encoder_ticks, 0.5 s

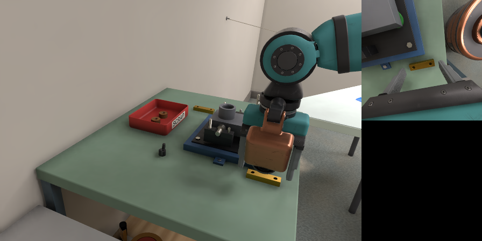R joints -16 -2 110 0 72 -90, 606 154 884, 0 0 -100, -96 -27 0, 84. Camera 467 611 1190, 56 -71 -43, -77 -63 4
1869,2029,3295,2050,2866,1026,84

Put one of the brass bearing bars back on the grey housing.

1869,2034,3315,2050,2842,1025,84
